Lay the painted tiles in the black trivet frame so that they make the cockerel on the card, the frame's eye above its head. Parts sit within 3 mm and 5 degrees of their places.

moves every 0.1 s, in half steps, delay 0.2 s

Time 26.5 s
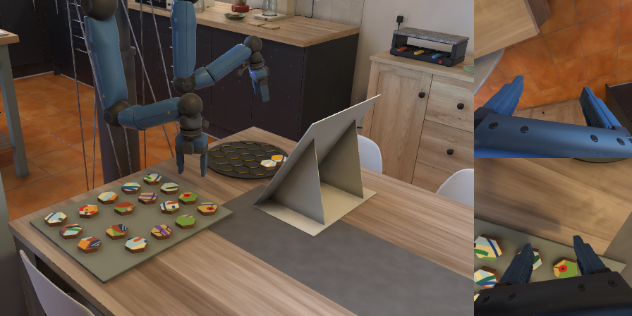C526 R463692616501600500597499476066e399657659 L531679774521597506472500596094e450657750

R393502436500502503500
R393502436
R393500436
R392500437
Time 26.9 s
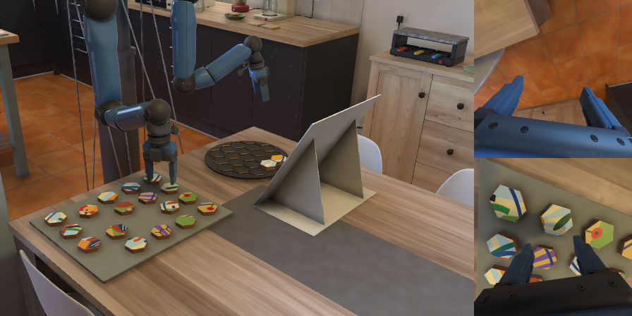C526 R440693603501600501597499475066e392657663 L531679774521597506472500596094e450657750

R392502437
R393502436
R393502436
R392502434
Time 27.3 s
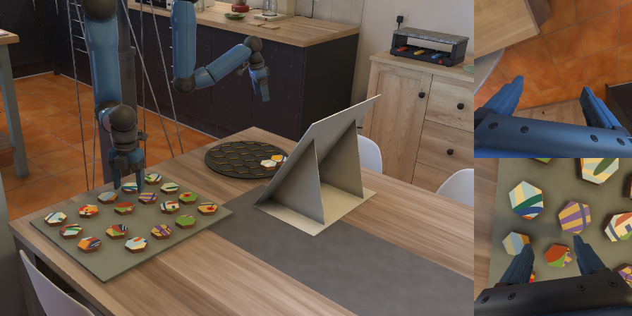C526 R417693589501600501597499475066e392657661 L531679774521597506472500596094e450657750

R392502434499502502500
R393504436
R398508442
R407510446
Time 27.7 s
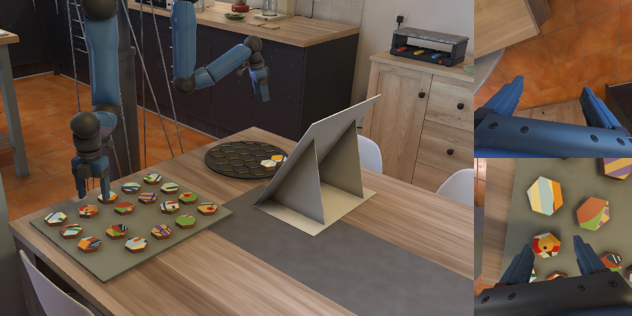C526 R394693575501600501597499474066e392656652 L531679774521597506472500596094e450657750

R430514459
R454516472
R475510486
hold
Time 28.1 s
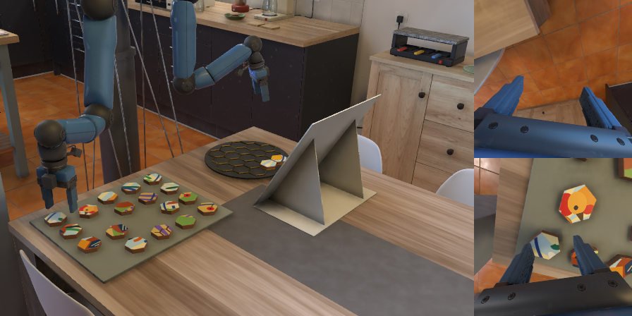C526 R375695564501600501597499474066e387654641 L531679774521597506472500596094e450657750

hold
R500500500
R500502500
R499510502
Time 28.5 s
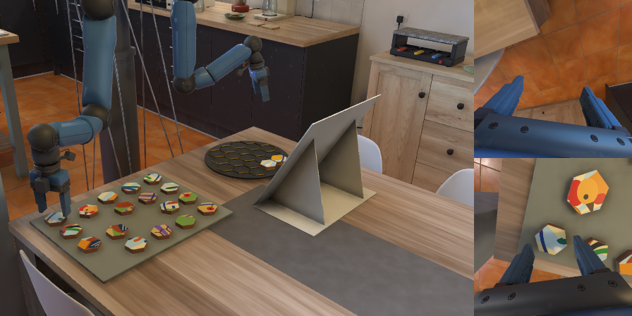C526 R372697562501600500597500474066e386654639 L531679774521597506472500596094e450657750

R498516503
R498522503
R499524502
R499520502
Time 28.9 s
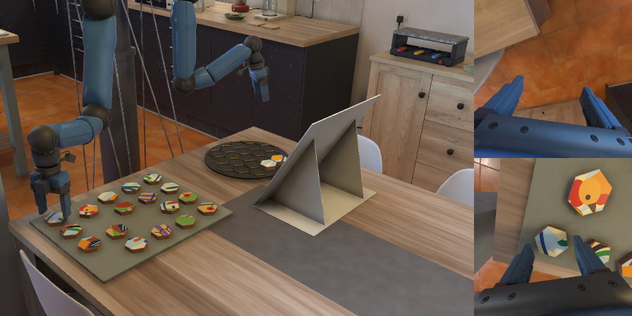C526 R371699563500600500597500474066e386654640 L531679774521597506472500596094e450657750

R500512500500500500480
R500506500
R500502500
hold
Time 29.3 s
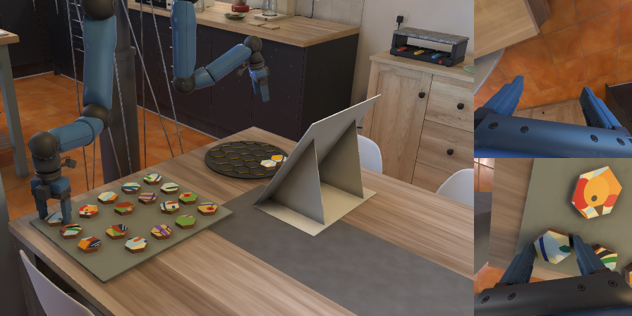C526 R371703563500600500597500474066e387654640 L531679774521597506472500596094e450657750

hold
hold
hold
R502478501500498500490
R506458505500496500500
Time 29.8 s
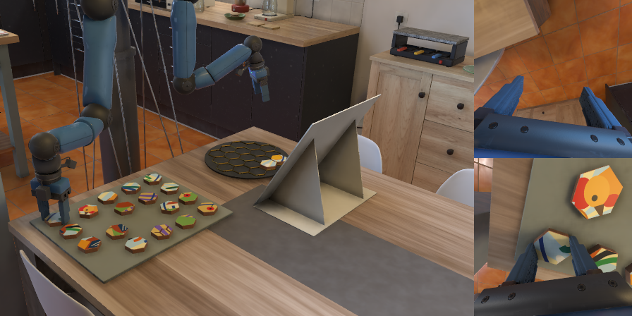C526 R371703563501600500597500474053e387654640 L531679774521597506472500596094e450657750

R526458515500490500500
R551468529500480500500
R577478541500468500500
R594484552500462500500
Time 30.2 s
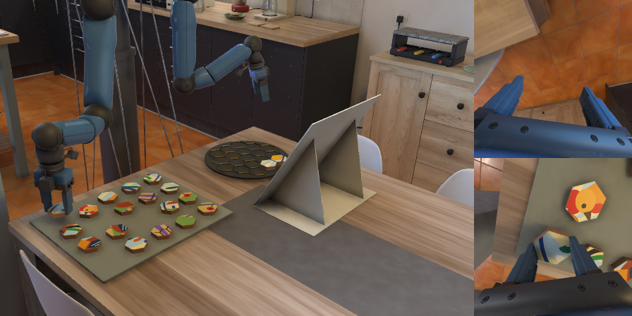C526 R375696565500600500598500480053e387654641 L531679774521597506472500596094e450657750

R602490558500458500500
R606492559501456498500
R608496560501456498500
R608498560501458498500
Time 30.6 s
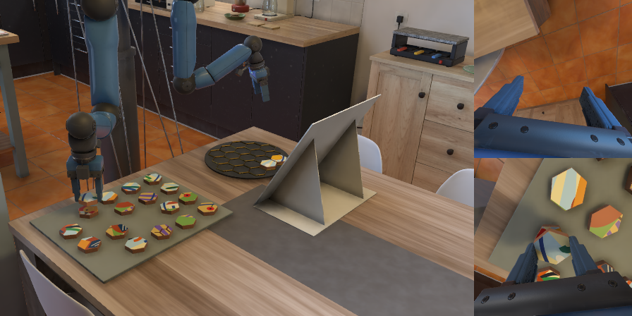C526 R396693577499600500600501509053e392656652 L531679774521597506472500596094e450657750

R606500559500458497500
R606500559500456497500
R608500560501456498500
R609500559501456498500
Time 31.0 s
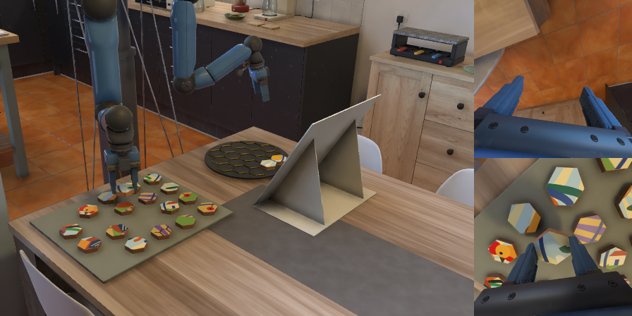C526 R419692590500600500591500541053e392657661 L531679774521597506472500596094e450657750

R609500559501456498500
R609500559501456498500
R608498560501456498500
R608498560501456498500
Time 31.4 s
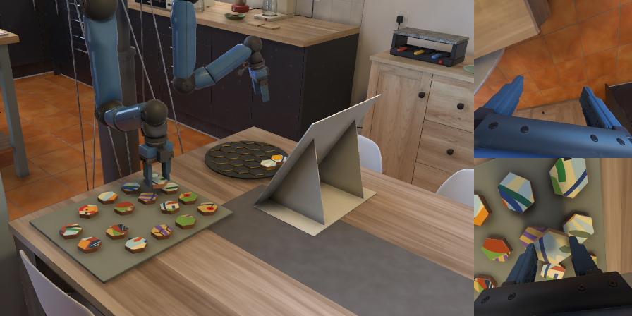C526 R443692603499600500573501569053e393657662 L531679774521597506472500596094e450657750

R609500559501458498500
R609500559501458498500
R609498559501456498500
R609498559501456498500
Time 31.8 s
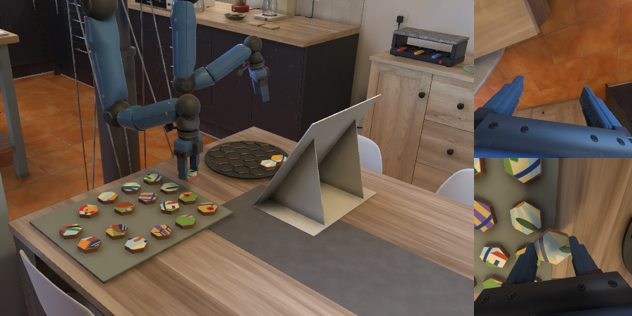C526 R466692616499600500547501588053e400657658 L531679774521597506472500596094e450657750

R609498559501456498500
R609500561501456498500
R609502561501456498500
R609504559500458497500
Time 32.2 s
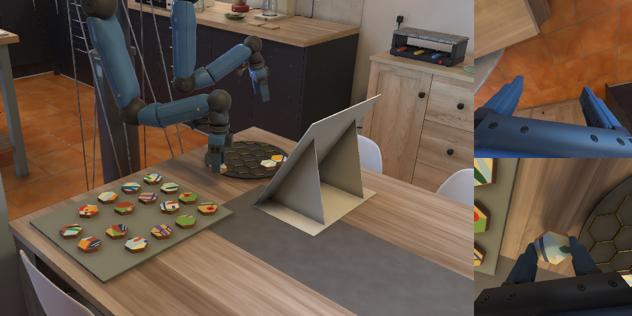C526 R489692629499600500515500599053e415654655 L531679774521597506472500596094e450657750

R603506556500460497500
R592508551501464498500
R570510536501472498500
R547512524501482498500
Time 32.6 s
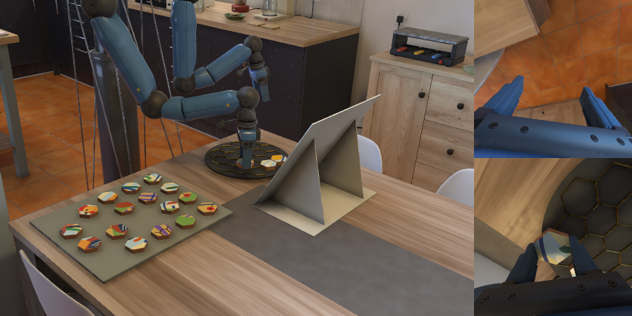C526 R512694642500600500484500599053e432647656 L531679774521597506472500596094e450657750

R523508513501490498500
R508502503
hold
hold
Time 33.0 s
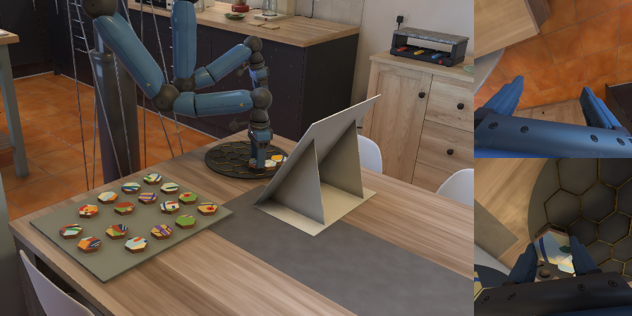C526 R520696647500600500472500596053e441642657 L531679774521597506472500596094e450657750

hold
hold
R501518498
R502534497
R501530496
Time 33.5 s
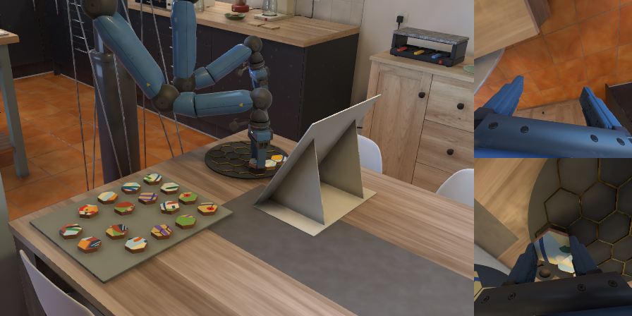C526 R521696647500600500472500596053e441642657 L531679774521597506472500596094e450657750

R501518498498500499513
hold
hold
hold
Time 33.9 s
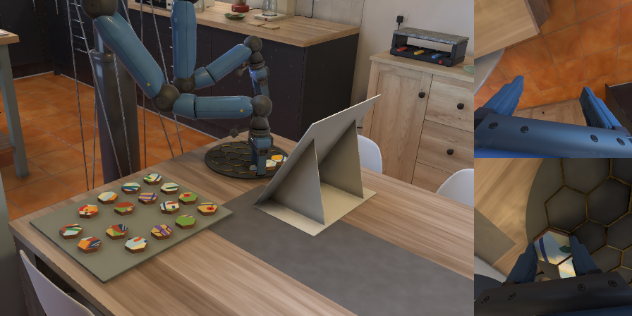C526 R521702646500600500472500596053e442642657 L531679774521597506472500596094e450657750

hold
hold
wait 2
R497478498
R491458495500504500500
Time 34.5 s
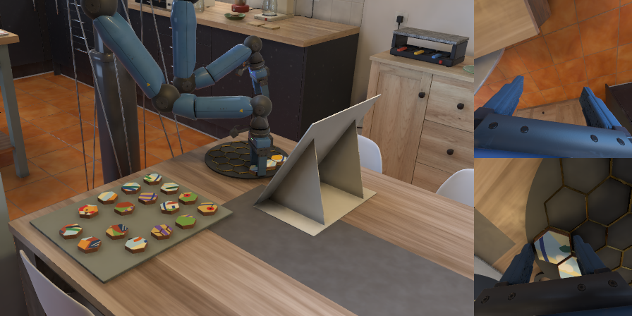C526 R521702646500600500472500596066e441642657 L531679774521597506472500596094e450657750

R471458485500512500500
R444470475502522501500
R416480461502532501500
R399488450500540500500
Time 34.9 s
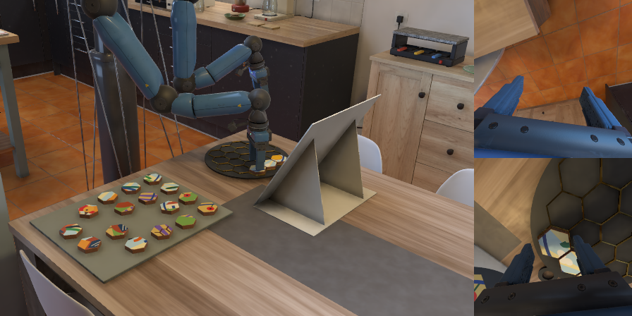C526 R518696645501600500476500597066e439643657 L531679774521597506472500596094e450657750

R389494445500544500500
R384498444502546501500
R384502444500546503500
R384504444499546502500
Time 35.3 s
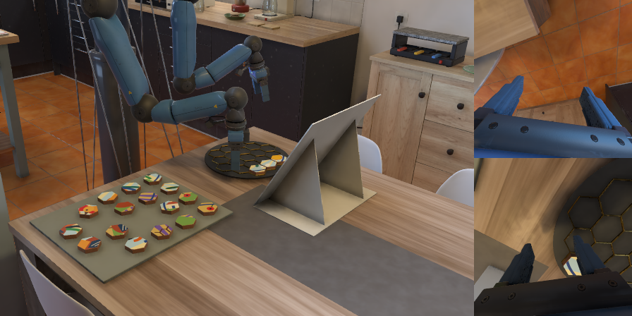C526 R497692635501600500504500600066e422652655 L531679774521597506472500596094e450657750

R384504444499546502500
R386506445499546502500
R391508449500544503500
R400512453500540503500
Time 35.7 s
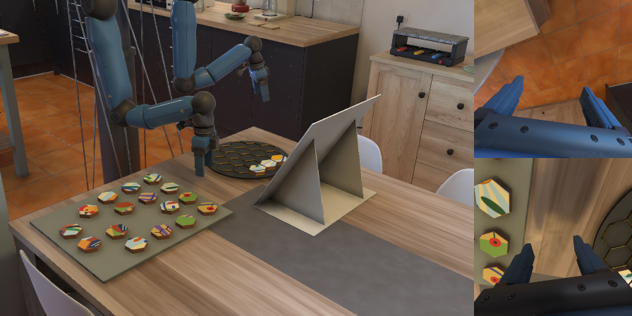C526 R472693622501600500538499593066e404656658 L531679774521597506472500596094e450657750

R425516463499530502500
R451518475499520502500
R476512489
R492504497
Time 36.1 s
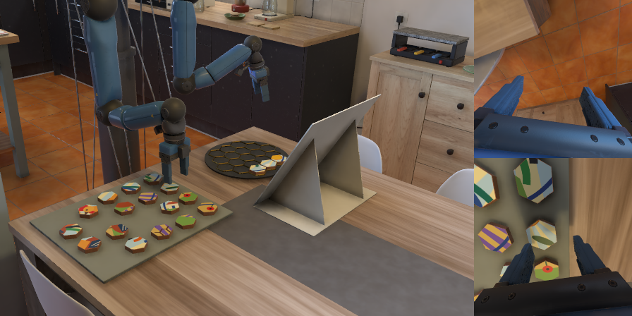C526 R452695613501600501563499578066e393657663 L531679774521597506472500596094e450657750

hold
hold
R497518500
R494534501
